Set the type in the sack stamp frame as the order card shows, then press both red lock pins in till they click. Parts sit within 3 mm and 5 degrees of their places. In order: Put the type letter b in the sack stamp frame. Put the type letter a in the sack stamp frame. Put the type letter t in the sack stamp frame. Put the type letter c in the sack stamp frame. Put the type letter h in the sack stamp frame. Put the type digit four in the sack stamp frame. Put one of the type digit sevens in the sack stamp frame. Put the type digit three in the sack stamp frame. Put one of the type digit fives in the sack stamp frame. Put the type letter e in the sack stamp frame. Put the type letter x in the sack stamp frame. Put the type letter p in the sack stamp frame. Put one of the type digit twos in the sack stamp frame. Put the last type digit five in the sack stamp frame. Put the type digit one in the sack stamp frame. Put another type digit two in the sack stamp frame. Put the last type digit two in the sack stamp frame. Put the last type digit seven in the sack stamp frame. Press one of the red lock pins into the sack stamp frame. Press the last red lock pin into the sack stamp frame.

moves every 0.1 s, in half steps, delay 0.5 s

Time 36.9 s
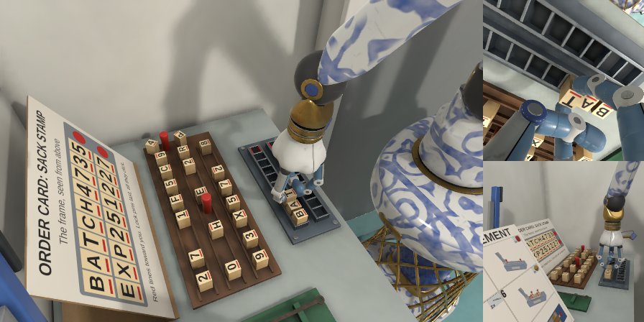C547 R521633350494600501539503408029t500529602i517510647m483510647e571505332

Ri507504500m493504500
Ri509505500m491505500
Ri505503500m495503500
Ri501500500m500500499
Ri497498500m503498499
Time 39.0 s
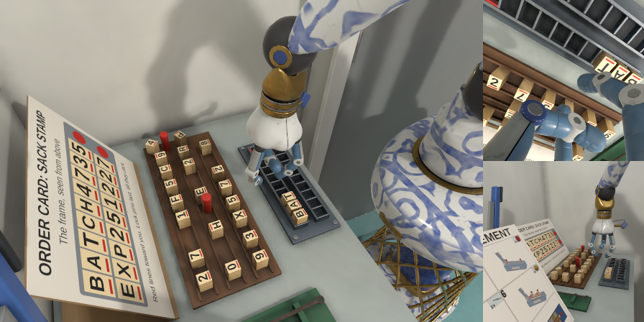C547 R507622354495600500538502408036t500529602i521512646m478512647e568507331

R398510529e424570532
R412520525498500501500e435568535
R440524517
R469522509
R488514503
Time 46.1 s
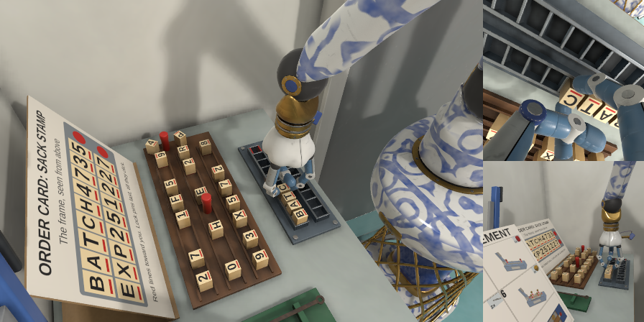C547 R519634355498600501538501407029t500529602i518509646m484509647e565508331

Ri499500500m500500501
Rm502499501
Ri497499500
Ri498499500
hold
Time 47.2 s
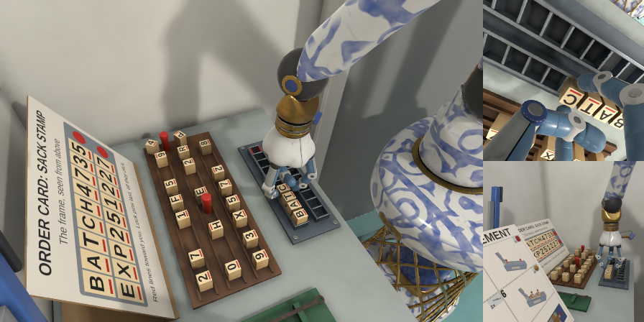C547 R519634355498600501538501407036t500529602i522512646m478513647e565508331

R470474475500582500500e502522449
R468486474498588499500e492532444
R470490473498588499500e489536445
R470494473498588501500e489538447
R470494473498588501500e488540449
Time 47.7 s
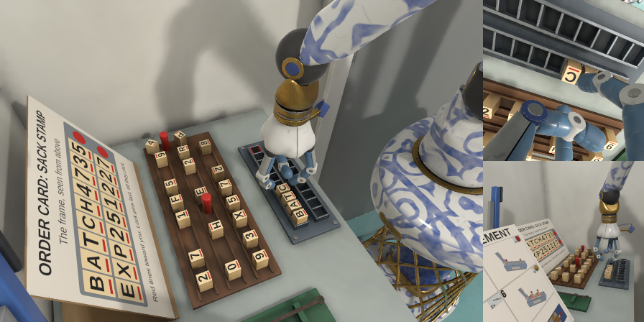C547 R517625353498600501516501401036t500529602i521512646m478513647e571506329

R470496473498588501500e486544452
R468498474498588501500e486544456
R470500473498588501500e485544461
R470500473498588501500e486544465
R470500473499590502500e486544466
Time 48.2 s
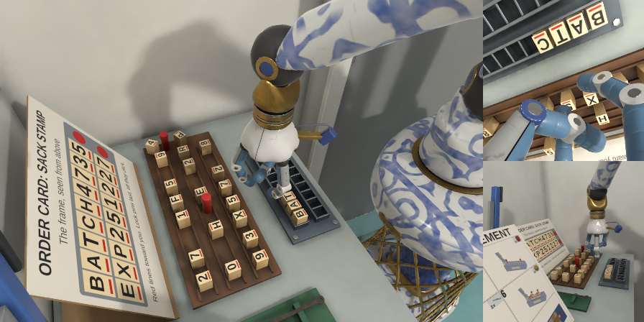C547 R509622346500600501441501420036t500529602i521512646m478513647e570514316

R470502473499588502500e485542471
R470502473498588501500e484542473
R470504475498588501500e483542478
R470506475499588502500e486542479
R470508475499588502500e487540483
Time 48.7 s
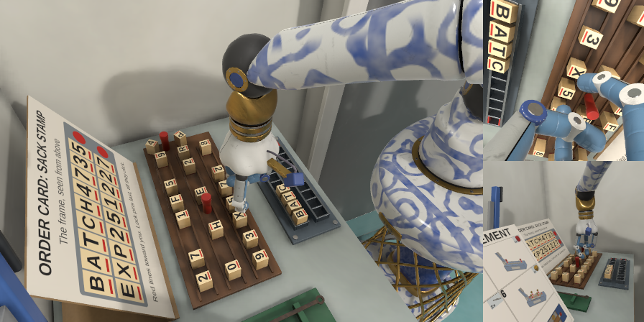C547 R501622338501600501401501487036t500529602i521512646m478513647e566526304

R472510475499582502500e485540485
R475514478499574502500e486536487
R483518484498552501500e489528491
R490518493500530500500
R495510497500514500500
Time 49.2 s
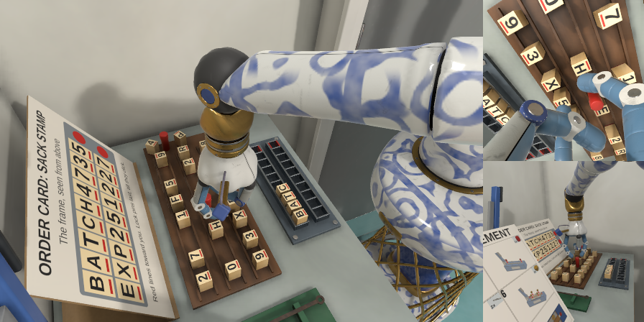C547 R492623332500600500422500563036t500529602i521512646m478513647e563538297

hold
R500500500
R500500500
hold
R503502503
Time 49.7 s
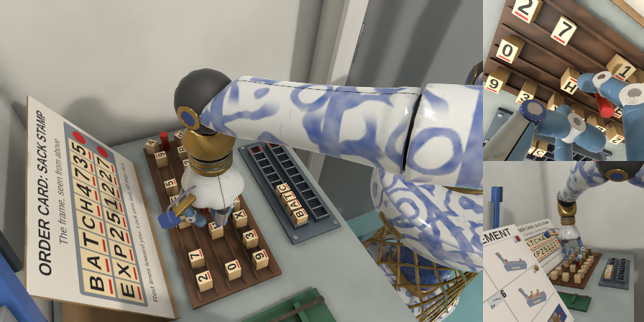C547 R488627327501600500461500592036t500529602i521512646m478513647e559547294

R505506505501502502500
R503510503
R502514501
R500520500
R500522500
R500520500
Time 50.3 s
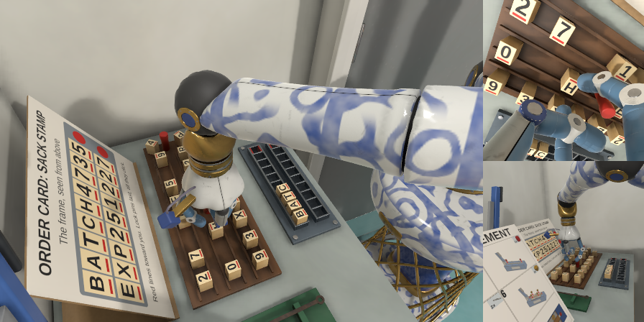C547 R488628328500600500462500592036t500529602i521512646m478513647e559547294

R500518500
R500514500
R500510500
hold
hold
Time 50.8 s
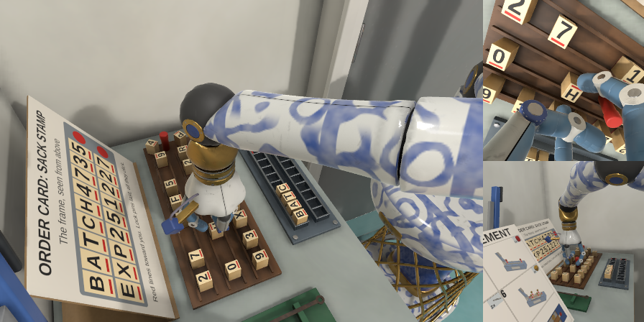C547 R488632328500600500463500593036t500529602i521512646m478513647e559548293

hold
Ri495497500m505497500
hold
Ri496498500
hold
Ri497499500m503498499
Ri496499500m505498499
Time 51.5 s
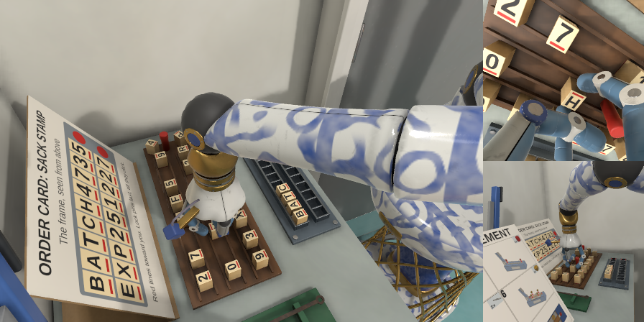C547 R488635328500600500463500593036t500529602i521512646m478513647e558550293

Ri495499500m506497499
Ri494499498m507498498
Rm507499497
Ri493499496m508500497
hold
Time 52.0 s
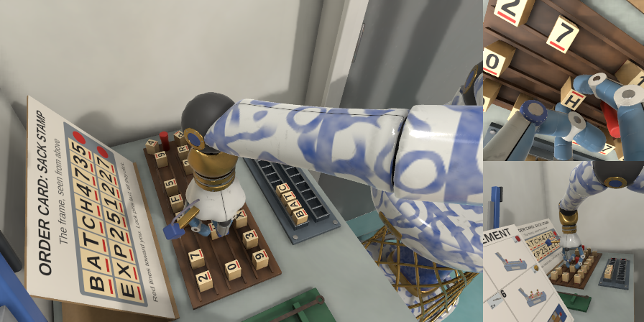C547 R488635328500600500463500593030t500529602i518510647m482510647e558550293

hold
R501488502
R501470502
R500444500e510478506
R502426501500494500500e513468509
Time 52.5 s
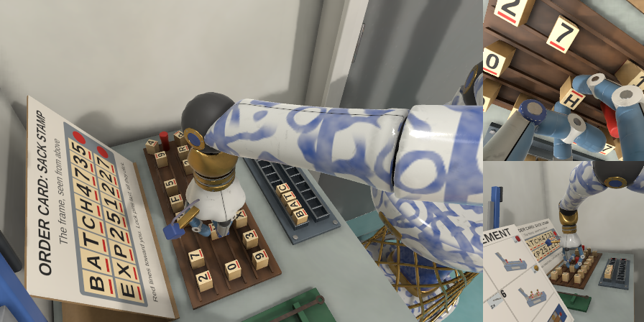C547 R488635328500600500463500593029t500529602i517509647m483509647e558550293

R512436513500466500500e514460513
R520458526500434500500e513456517
R525480530499418498500e512456520
R527490530499414498500e510458522
R527494530500412500500e511456524
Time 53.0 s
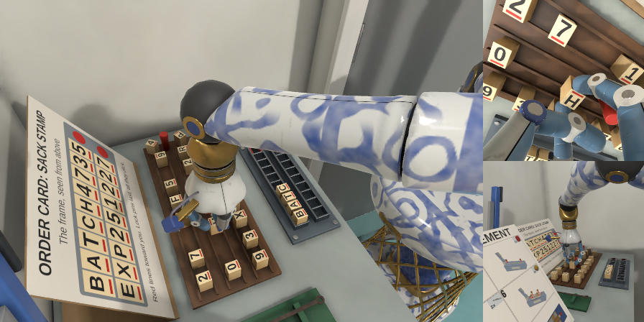C547 R488629328499600500463500593029t500529602i517509646m484509647e560547293

R527496530500412500500e512458526
R528498532502412499500
R528498532502412499500
R526498532502412499500
R526500532501412498500e507462538
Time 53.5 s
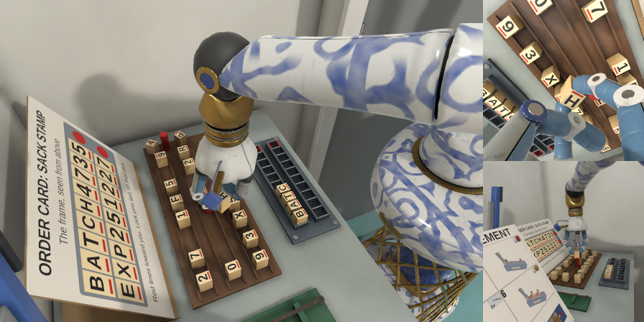C547 R493619334499600499419500559029t500529602i517509646m484509647e563535298

R527500530501412498500e507466538
R527500530499414498500e509464539
R528500532500412500500e508462543
R528502532502412499500
R527504530501412498500
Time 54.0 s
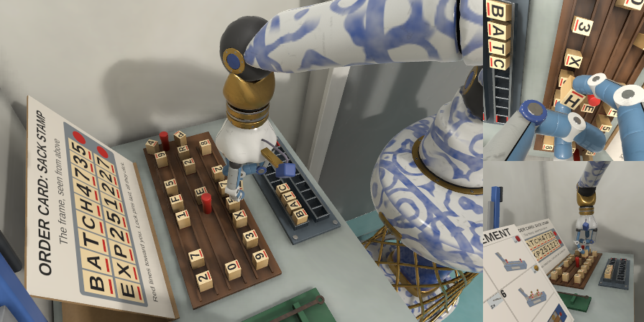C547 R500618341500600498401499483029t500529602i517509646m484509647e566523307

R527504530501412498500e507470546
R525506530502414499500e508474543
R527510530502414499500e508478543
R525516528502418499500e503482541
R522520525501428498500e499488534
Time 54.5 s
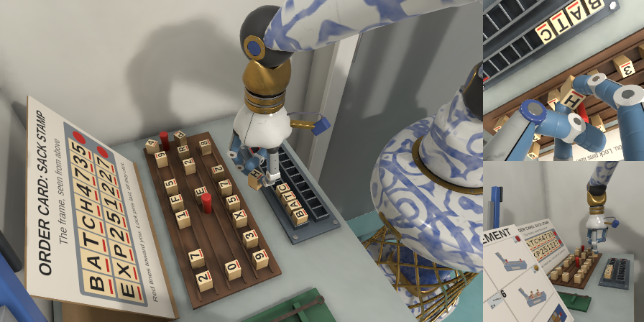C547 R507619350501600498443499418029t500529602i517509646m484509647e568513318

R515522517502450499500e493496521
R509522510502472499500
R505514503500488500500
hold
hold
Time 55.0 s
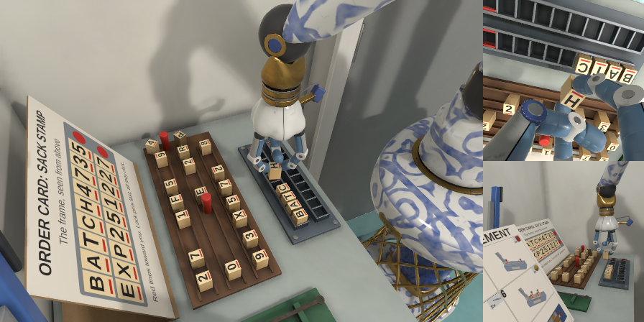C547 R514621357502600500518500402029t500529602i517509646m484509647e570507331

hold
R499502502497502503500
R499506504493504506500
R501510502495504505500
R500514500
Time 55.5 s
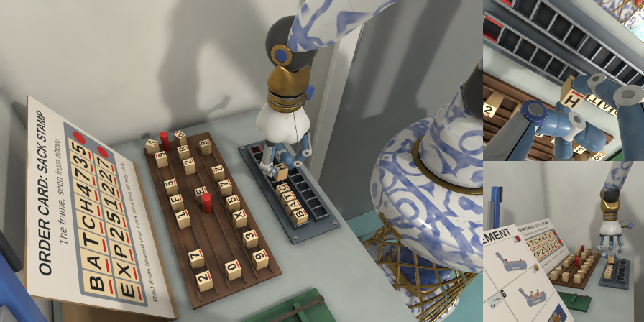C547 R517625360503600501543500410029t500529602i517509646m484509647e568506334

R500518500
R500520500
R500518500
R500514500
R500514500
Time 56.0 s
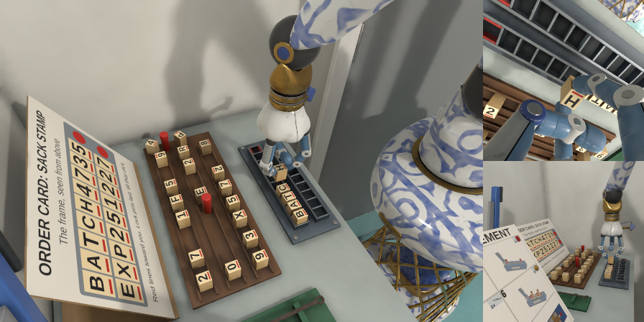C547 R517627360500600498541499409029t500529602i517509646m484509647e568506336

R500516500
R500514500
R500510500
R500506500
hold
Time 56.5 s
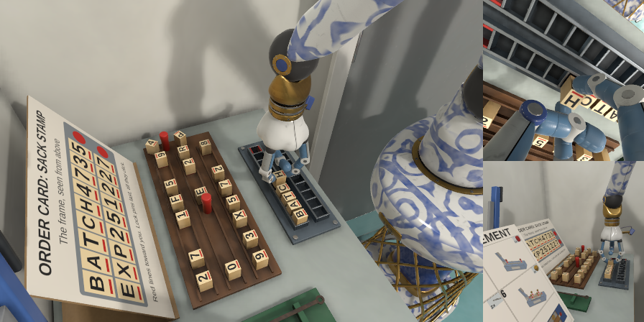C547 R517631360500600498541499409029t500529602i517509646m484509647e564508335

hold
hold
Ri505503500m492505500
Ri508505500m493504499
Ri508505499m493504498
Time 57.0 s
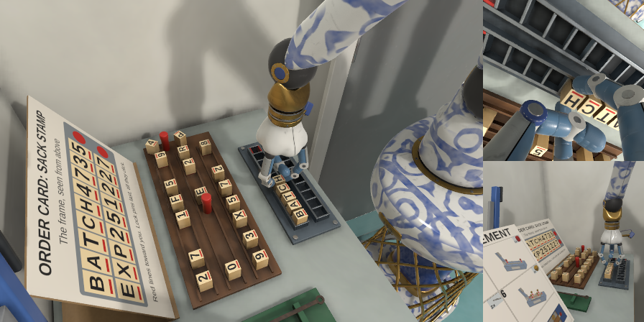C547 R517635360499600498541499409029t500529602i517509646m484509647e562509335

Ri504502500m496502500
Ri499500501m500500501
Ri497499501m502499501
hold
Ri498499500
hold
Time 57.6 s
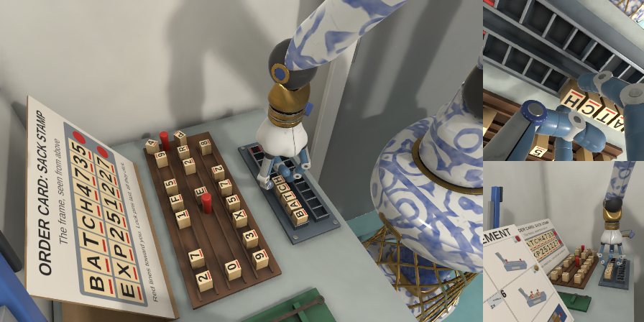C547 R517635360499600498541499409038t500529602i523513646m478513646e562509335

hold
hold
R500488500
R499474502
R486454508500506500500e522488498
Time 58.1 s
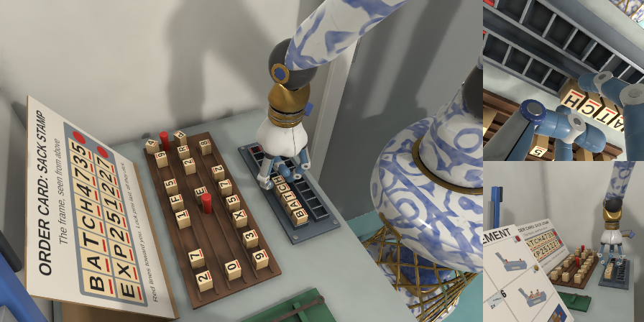C547 R517635360499600498541499409037t500529602i522513647m478512646e562509335

R467444516500512500500e513494496
R438452524500520500500e483512492
R416468534500528500500e449532489
R401484541500532500500e428546489
R400494543502532499500
